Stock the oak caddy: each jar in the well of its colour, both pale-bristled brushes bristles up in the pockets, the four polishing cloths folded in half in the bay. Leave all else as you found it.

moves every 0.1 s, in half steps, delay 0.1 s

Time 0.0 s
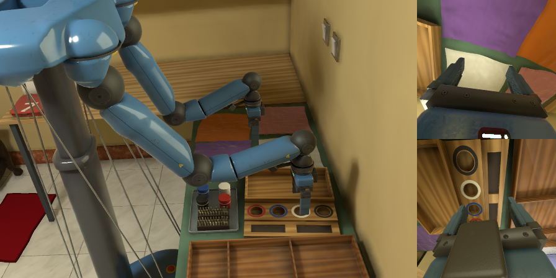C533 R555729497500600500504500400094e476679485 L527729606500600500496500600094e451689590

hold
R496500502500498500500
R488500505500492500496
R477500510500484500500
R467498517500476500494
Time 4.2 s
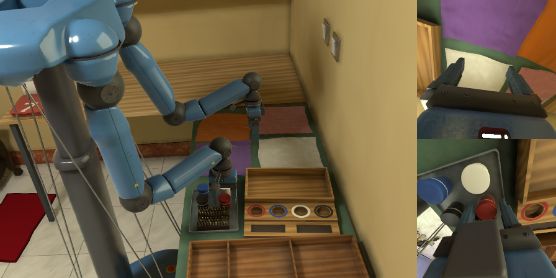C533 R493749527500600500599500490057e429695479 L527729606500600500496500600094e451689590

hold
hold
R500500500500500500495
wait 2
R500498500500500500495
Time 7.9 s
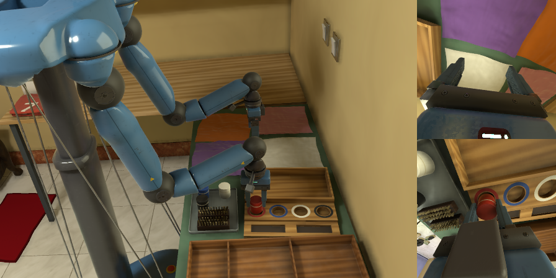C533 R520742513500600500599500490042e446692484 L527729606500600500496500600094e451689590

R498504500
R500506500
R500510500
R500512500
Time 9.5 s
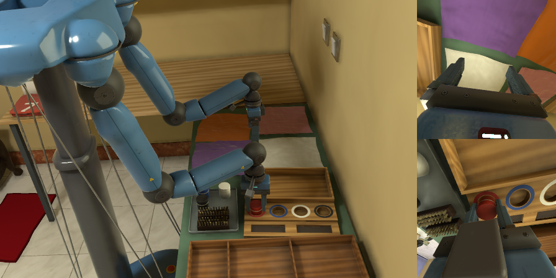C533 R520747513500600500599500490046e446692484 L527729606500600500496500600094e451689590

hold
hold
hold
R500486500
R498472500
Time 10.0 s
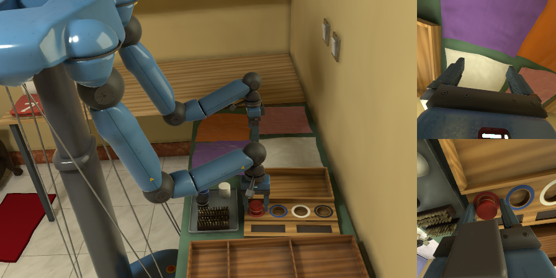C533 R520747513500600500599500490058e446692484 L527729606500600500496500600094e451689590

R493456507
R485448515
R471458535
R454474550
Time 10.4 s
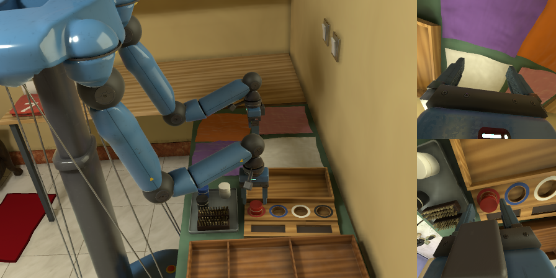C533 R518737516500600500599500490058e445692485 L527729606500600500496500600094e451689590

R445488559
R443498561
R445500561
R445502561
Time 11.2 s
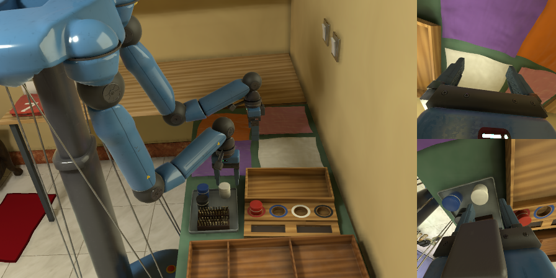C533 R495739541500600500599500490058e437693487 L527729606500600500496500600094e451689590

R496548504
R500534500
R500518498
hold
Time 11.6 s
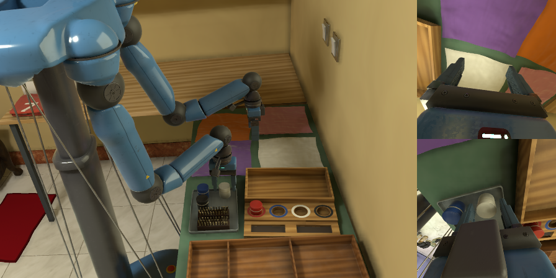C533 R494748542500600500599500490058e436694487 L527729606500600500496500600094e451689590

hold
hold
R500500500500500500495
hold
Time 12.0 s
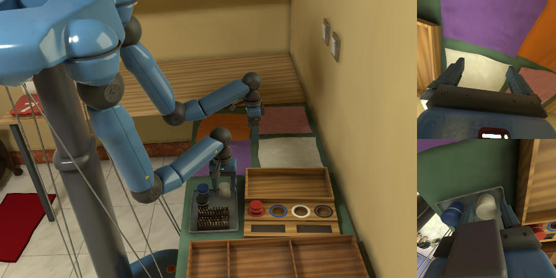C533 R494749542500600500599500490058e436694487 L527729606500600500496500600094e451689590

hold
R500498500500500500495
hold
R500500500500500500495
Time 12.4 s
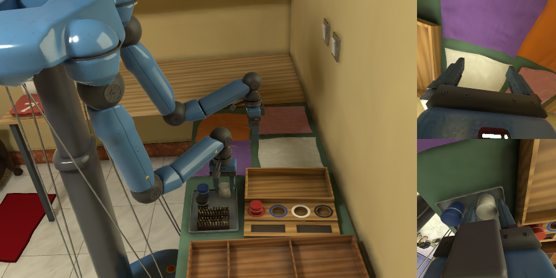C533 R494749542500600500599500490048e436694487 L527729606500600500496500600094e451689590

R500500500
R500500500500500500495
hold
R500498500500500500495
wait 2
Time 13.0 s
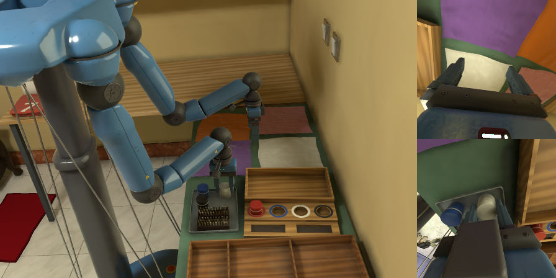C533 R494749542500600500599500490042e436694487 L527729606500600500496500600094e451689590

hold
R500486500
R500470500
R502448498
R510432495
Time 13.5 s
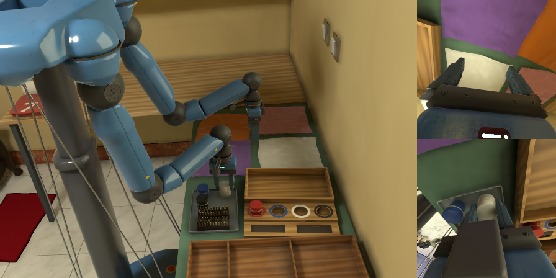C533 R494744542500600500599500490042e437693487 L527729606500600500496500600094e451689590

R529440486
R548458476
R560478469
R567492466
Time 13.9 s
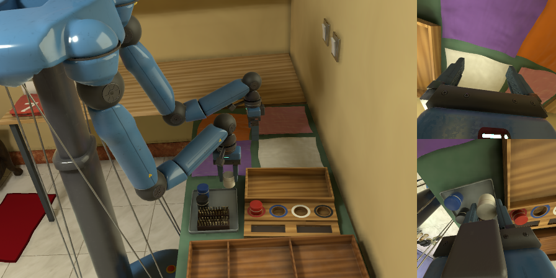C533 R501733538499600500599501490042e442692490 L527729606500600500496500600094e451689590

R573500462500500498500
R579500459
R583500459
R585498457
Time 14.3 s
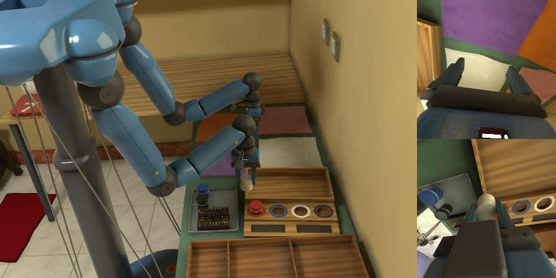C533 R520733529500600500599500490042e452690491 L527729606500600500496500600094e451689590

R585498457
R585498457
R585498457
R581498457
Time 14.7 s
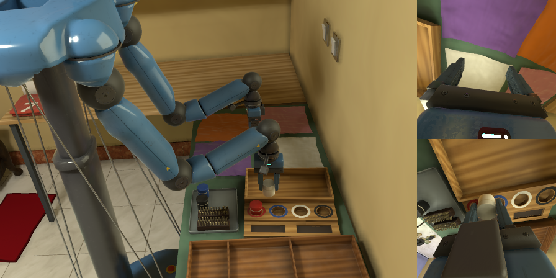C533 R537733520500600500599500490042e465684491 L527729606500600500496500600094e451689590

R575498460
R567502464
R558522471
R546542478
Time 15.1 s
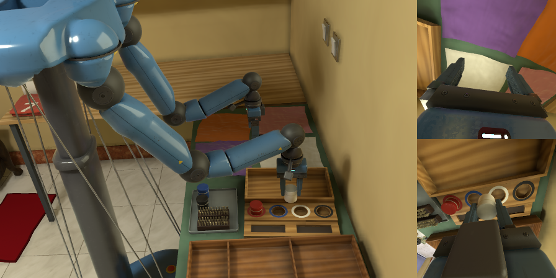C533 R554735511500600500599500490042e477677490 L527729606500600500496500600094e451689590

R525542488
R508532495
R498516500 L498498500
hold
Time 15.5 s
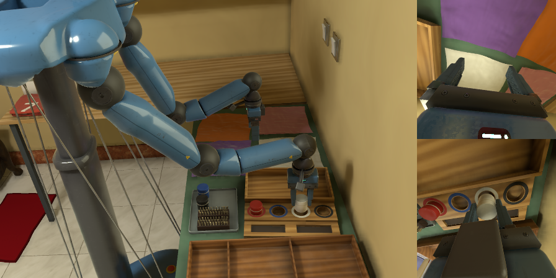C533 R558742509500600500599500490042e481675490 L527729606500600500496500600094e451689590

hold
R500500500
hold
hold
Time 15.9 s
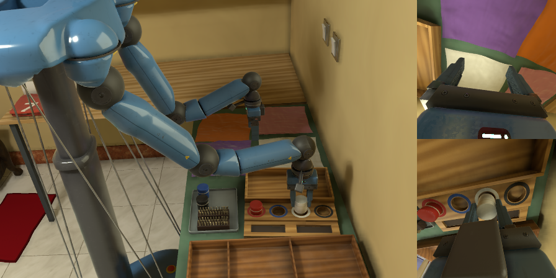C533 R558742510500600500599500490042e480675490 L527729606500600500496500600094e451689590

hold
R500500498
R500504498
R500506500
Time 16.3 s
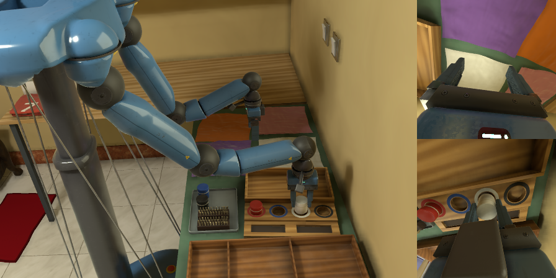C533 R558743509500600500599500490042e481675490 L527729606500600500496500600094e451689590

R500508500
R500510500
R500510500
R498510500
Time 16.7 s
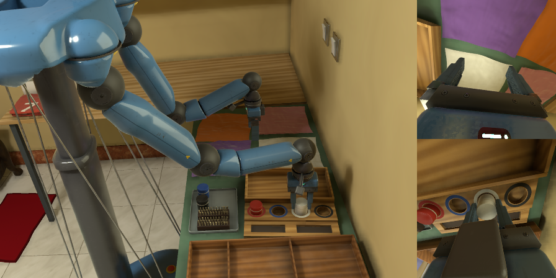C533 R558745509500600500599500490042e481674490 L527729606500600500496500600094e451689590

R498512500
R500512500
hold
R500500500
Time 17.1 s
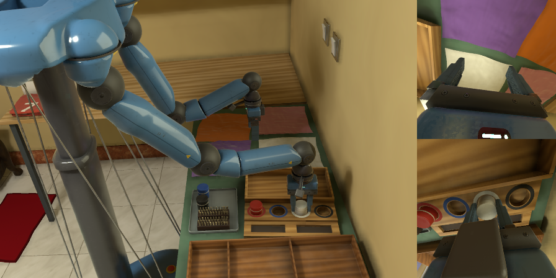C533 R558747509500600500599500490042e482674490 L527729606500600500496500600094e451689590

hold
hold
R498500500500500500516
hold
R500498500
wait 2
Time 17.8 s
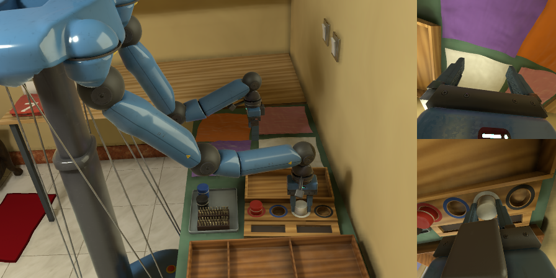C533 R558747509500600500599500490049e481674490 L527729606500600500496500600094e451689590

hold
hold
hold
R500486500
R498470500
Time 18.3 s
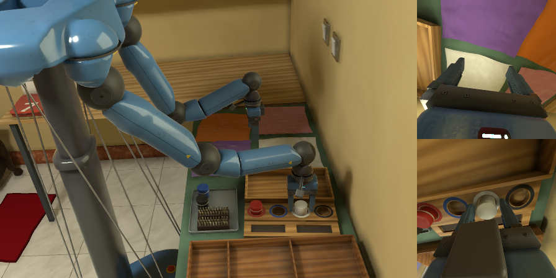C533 R558747509500600500599500490058e481674490 L527729606500600500496500600094e451689590

R488454505
R475446510
R449458518
R430478528
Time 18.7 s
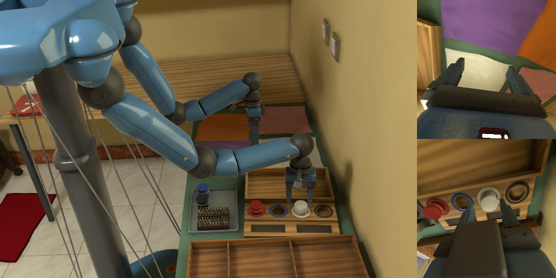C533 R552736512501600500599499490058e475679490 L527729606500600500496500600094e451689590

R422492531
R422498533
R420502533
R418502531
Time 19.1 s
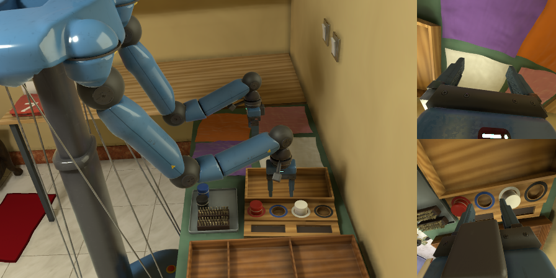C533 R535735519501600500599499490058e461686490 L527729606500600500496500600094e451689590

R416500531
R416500533
R416500533
R416500533
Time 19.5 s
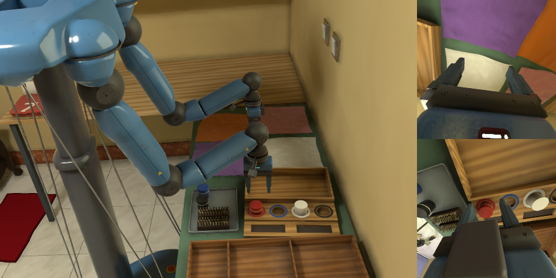C533 R519735525501600500599499490058e447691488 L527729606500600500496500600094e451689590

R416500533
R416500533
R418500533
R420502533
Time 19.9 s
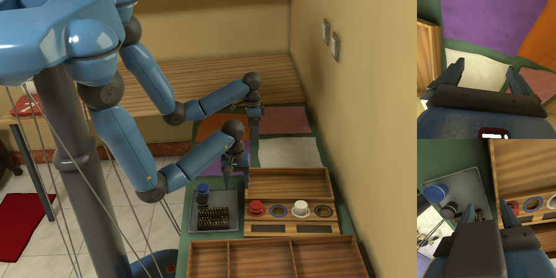C533 R501735532501600500599499490058e436694485 L527729606500600500496500600094e451689590

R422502531
R422502531
R422508531
R428520528
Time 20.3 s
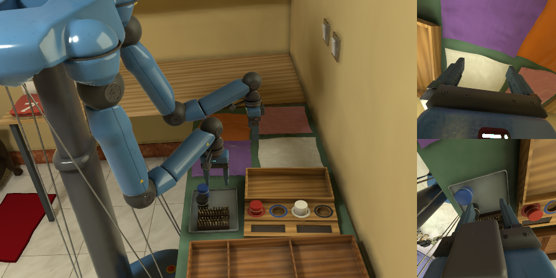C533 R483736539501600500599499490058e429695481 L527729606500600500496500600094e451689590

R449540520
R473554512
R490550505
R498538500
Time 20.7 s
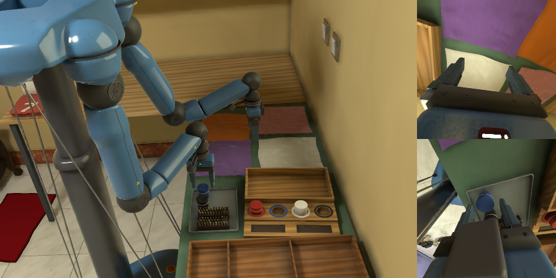C533 R474745543500600500599500490058e427695479 L527729606500600500496500600094e451689590

R500520500
hold
hold
hold
hold
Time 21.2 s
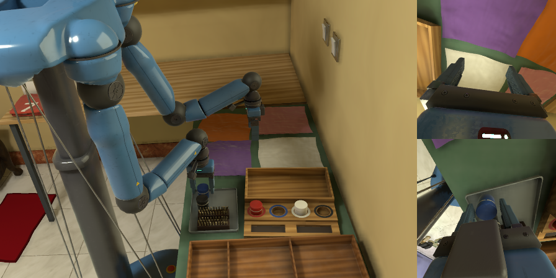C533 R474749543500600500599500490058e427695478 L527729606500600500496500600094e451689590

R502498500500500500495
hold
R500500500
hold
R498500500500500500495
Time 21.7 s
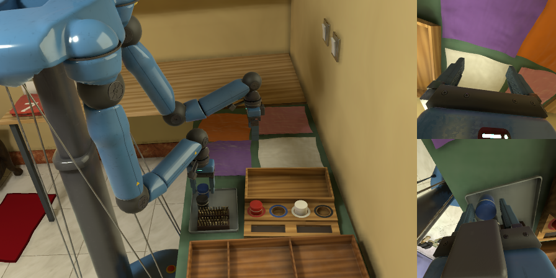C533 R474749543500600500599500490053e427695478 L527729606500600500496500600094e451689590

hold
R500500500500500500495
hold
R500498500500500500495
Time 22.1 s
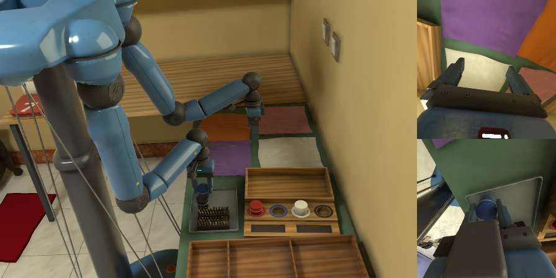C533 R474749543500600500599500490044e427695478 L527729606500600500496500600094e451689590

hold
R500500500500500500495
hold
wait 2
R500486500
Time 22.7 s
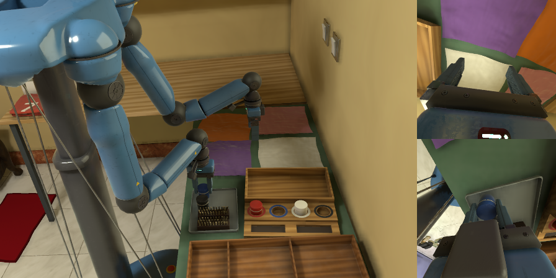C533 R474749543500600500599500490042e427695478 L527729606500600500496500600094e451689590

R500470500
R504446498
R509430493
R529440486
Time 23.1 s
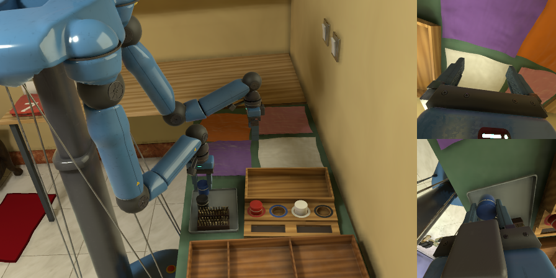C533 R475738542500600500599500490042e427695479 L527729606500600500496500600094e451689590

R548460478
R562478471
R567494466
R575500464
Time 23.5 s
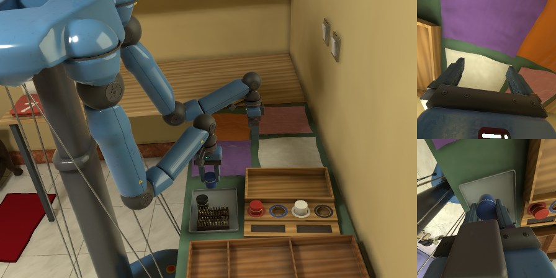C533 R485732537500600500599500490042e432694483 L527729606500600500496500600094e451689590

R579500461
R583498459
R587500459
R589500459
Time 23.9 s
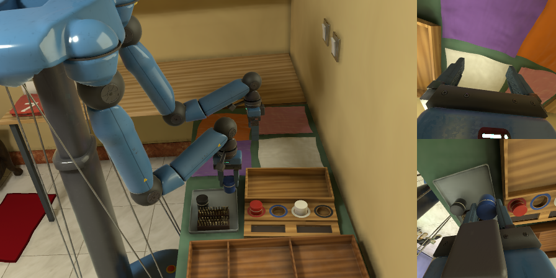C533 R503732529500600500599500490042e440693486 L527729606500600500496500600094e451689590

R587498459
R585498459
R583498459
R577498464
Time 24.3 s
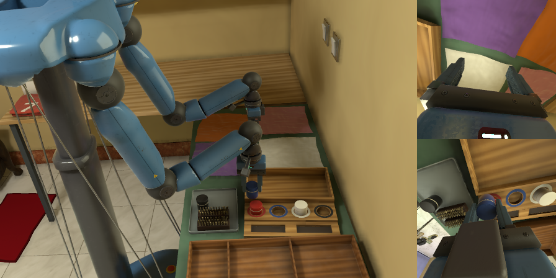C533 R525733518500600500599501490042e453690488 L527729606500600500496500600094e451689590

R569502466
R558524471
R546542478
R525542488
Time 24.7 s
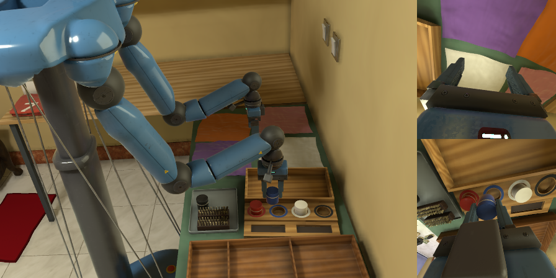C533 R537736512499600500599501490042e462686488 L527729606500600500496500600094e451690590

R508532497
R498518500
R498504500
hold
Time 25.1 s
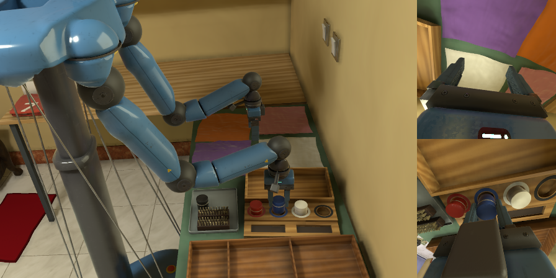C533 R539742511500600500599500490042e463686488 L527729606500600500496500600094e451689590

hold
R500500500
R500502502
R498504502
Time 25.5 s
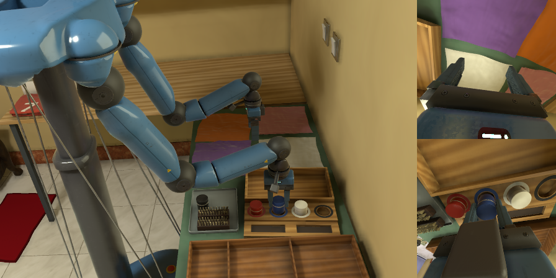C533 R539743512500600500599500490042e463686488 L527729606500600500496500600094e451689590

R498504500
R498508498
R500510500
R500512500
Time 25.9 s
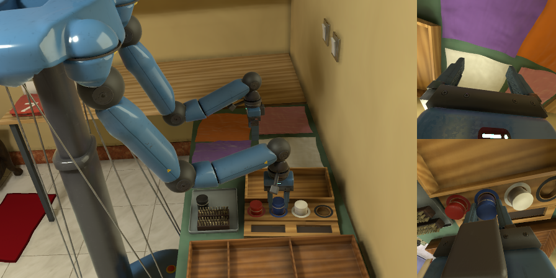C533 R539744511500600500599500490042e462686488 L527729606500600500496500600094e451689590

R500512500
R500512500
R500510500
R500504500
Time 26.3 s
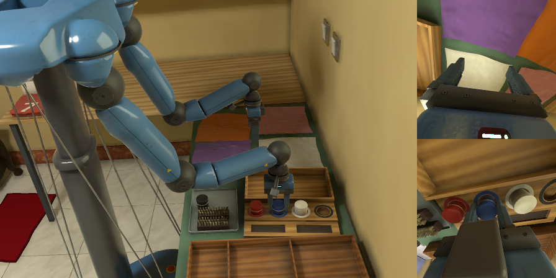C533 R539747512500600500599500490042e463686488 L527729606500600500496500600094e451689590

hold
hold
R500500500500500500516
hold
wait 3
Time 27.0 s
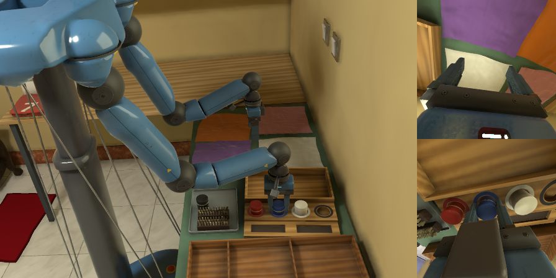C533 R539747511500600500599500490049e463686488 L527729606500600500496500600094e451689590

hold
hold
hold
R498486500
R496472500
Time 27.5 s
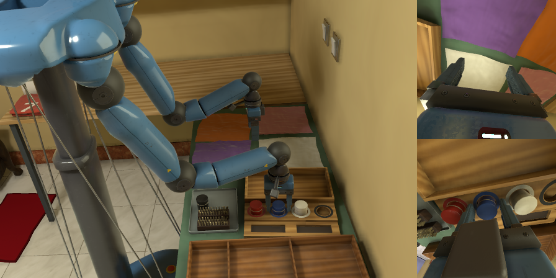C533 R539747511500600500599500490058e462686488 L527729606500600500496500600094e451689590

R490456503
R478448506
R455460510
R431478516
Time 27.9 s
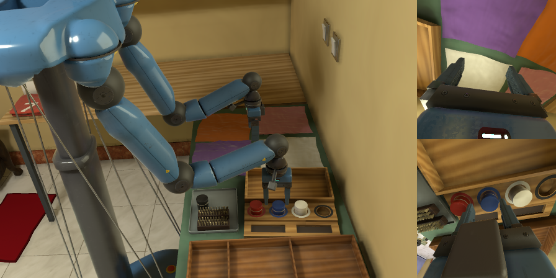C533 R536737512501600500599499490058e458688487 L527729606500600500496500600094e451689590

R423492518
R425498518
R425500518
R425500518
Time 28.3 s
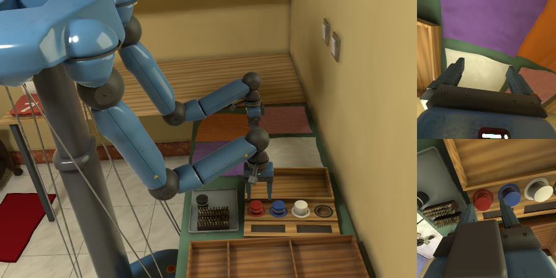C533 R519736516501600500599499490058e445692485 L527729606500600500496500600094e451689590

R425500516
R423500518
R421500519
R421500519
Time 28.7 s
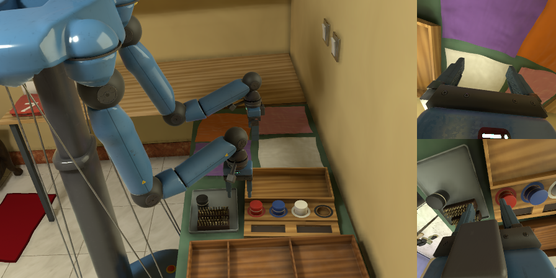C533 R502736520501600500599499490058e433694481 L527729606500600500496500600094e451689590

R419500519
R417500519
R419502519
R425502518
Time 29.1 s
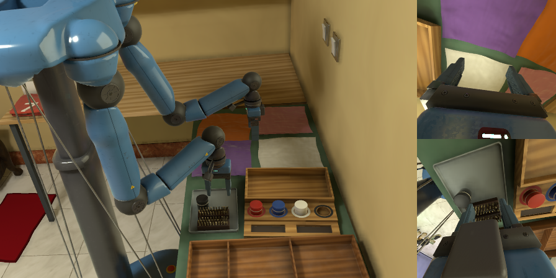C533 R484736524501600500599499490058e423695474 L527729606500600500496500600094e451689590

R443500513
R463500509
R482500505
hold
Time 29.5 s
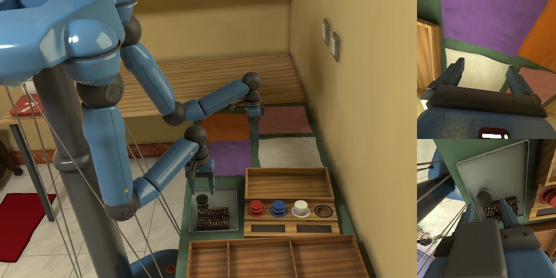C533 R473736527501600500599499490058e419694470 L527729606500600500496500600094e451689590

hold
L500500500
R500510500e500510500 L500510500e500510500
R500526500e500526500 L500526500e500526500
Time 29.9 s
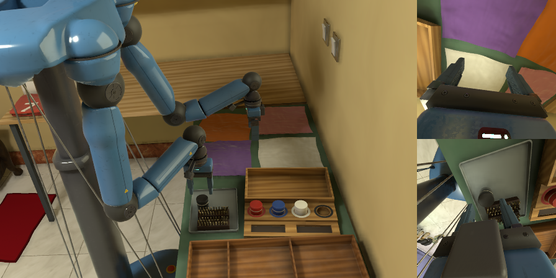C533 R473736527500600500599500490058e420695470 L527729606500600500496500600094e451690590

R500540500e500538500 L500540500e500538500
R500544500e500542500 L500546500e498542500
R500544500e500542500 L500544500e498542500
R500534500e500542502 L500532500e502540500
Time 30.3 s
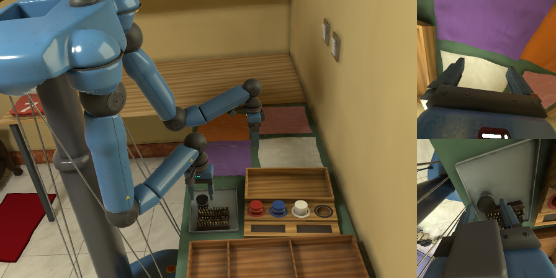C533 R473745527500600500599500490058e419704470 L527738606500600500496500600094e451699590

R500518500e502526502 L500516500e502526500
hold
hold
hold
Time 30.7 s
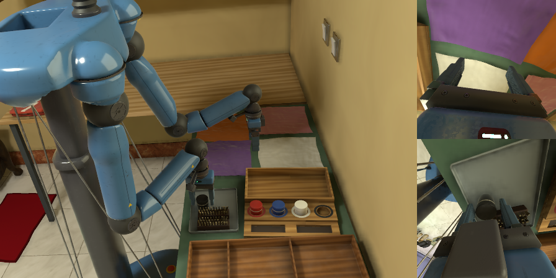C533 R473748527500600500599500490058e420707470 L527741606500600500496500600094e451702590

hold
R500500500500500500495
hold
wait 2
R500500500500500500495
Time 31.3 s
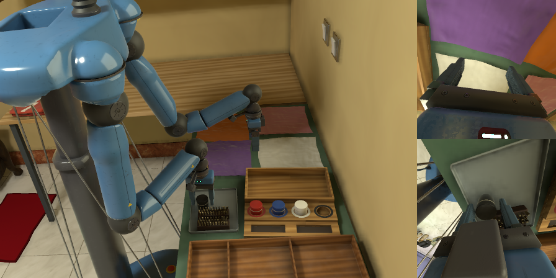C533 R473749527500600500599500490053e420707470 L527742606500600500496500600094e451702590

hold
R500498498500500500495
hold
R498500500500500500495
